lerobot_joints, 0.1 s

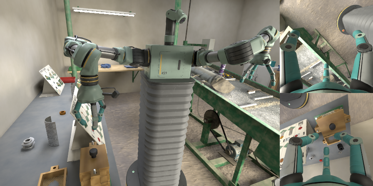R joints 113 64 -115 93 -113 102 -145, 485 -440 277, 1 -1 -100, 76 -65 2, 48, tips 0 -32 147, 28 16 146, -28 16 146. L joints 99 -9 67 125 20 132 101, 293 429 381, 0 0 -100, 0 -100 0, 142, tips 0 82 147, 71 -41 147, -71 -41 147. Torso joints 496. Base. Camera 1006 -354 572, -93 16 -33, 16 99 3
{"right_j1.pos": 113.3, "right_j2.pos": 64.0, "right_j3.pos": -115.2, "right_j4.pos": 92.9, "right_j5.pos": -113.0, "right_j6.pos": 102.4, "right_j7.pos": -144.8, "right_grip.pos": 34, "right_thumb_x.pos": 0.0, "right_thumb_y.pos": -31.7, "right_thumb_z.pos": 146.6, "right_index_x.pos": 27.7, "right_index_y.pos": 16.3, "right_index_z.pos": 146.2, "right_middle_x.pos": -27.7, "right_middle_y.pos": 16.2, "right_middle_z.pos": 146.2, "left_j1.pos": 98.7, "left_j2.pos": -8.9, "left_j3.pos": 66.6, "left_j4.pos": 125.0, "left_j5.pos": 19.7, "left_j6.pos": 132.4, "left_j7.pos": 100.7, "left_grip.pos": 100, "left_thumb_x.pos": 0.0, "left_thumb_y.pos": 82.0, "left_thumb_z.pos": 146.6, "left_index_x.pos": 71.1, "left_index_y.pos": -41.0, "left_index_z.pos": 146.5, "left_middle_x.pos": -71.0, "left_middle_y.pos": -41.0, "left_middle_z.pos": 146.6, "t1.pos": 495.8, "forward.pos": 0.0, "left.pos": 0.0, "turn_left.pos": 0.0}

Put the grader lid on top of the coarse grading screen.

{"right_j1.pos": 116.5, "right_j2.pos": 65.6, "right_j3.pos": -115.6, "right_j4.pos": 95.7, "right_j5.pos": -113.8, "right_j6.pos": 105.8, "right_j7.pos": -145.2, "right_grip.pos": 34, "right_thumb_x.pos": 0.0, "right_thumb_y.pos": -31.7, "right_thumb_z.pos": 146.7, "right_index_x.pos": 27.7, "right_index_y.pos": 16.5, "right_index_z.pos": 146.1, "right_middle_x.pos": -27.9, "right_middle_y.pos": 16.2, "right_middle_z.pos": 146.2, "left_j1.pos": 98.6, "left_j2.pos": -8.9, "left_j3.pos": 66.6, "left_j4.pos": 124.9, "left_j5.pos": 19.7, "left_j6.pos": 132.5, "left_j7.pos": 100.8, "left_grip.pos": 100, "left_thumb_x.pos": 0.0, "left_thumb_y.pos": 82.0, "left_thumb_z.pos": 146.6, "left_index_x.pos": 71.1, "left_index_y.pos": -41.0, "left_index_z.pos": 146.5, "left_middle_x.pos": -71.1, "left_middle_y.pos": -41.1, "left_middle_z.pos": 146.5, "t1.pos": 495.8, "forward.pos": 0.1, "left.pos": 0.1, "turn_left.pos": 0.0}
